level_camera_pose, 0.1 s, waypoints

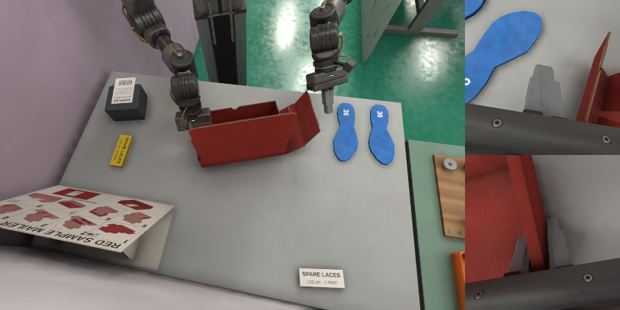R -159 775 384, 7 90 -44, -99 1 -13, 13. L 264 685 446, 18 74 -64, -94 -6 -33, 0. Base. Camera 798, -5 92 40, 100 6 0
R460694346507590456401501487013 L566671362518574436406494467000 B500500500

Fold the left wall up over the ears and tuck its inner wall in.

R460698346506588452401499487013 L561676360510575434413474458040
